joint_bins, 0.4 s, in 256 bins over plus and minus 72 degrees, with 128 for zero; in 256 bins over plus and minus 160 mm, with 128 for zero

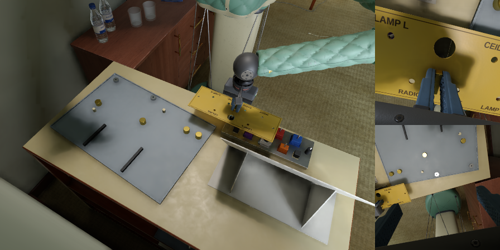R joints 115 35 -93 101 -68 97 -114, 735 -79 1365, 0 0 -100, 0 -100 0, 110. L joints 93 65 -115 128 76 -72 68, 576 308 932, 0 0 -100, 4 -100 0, 10. Torso joints 762. Camera 1184 457 1660, -49 -30 -82, -53 85 1

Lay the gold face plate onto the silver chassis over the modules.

128 128 128 128 128 128 128 255 131 146 125 126 128 129 109 0 129
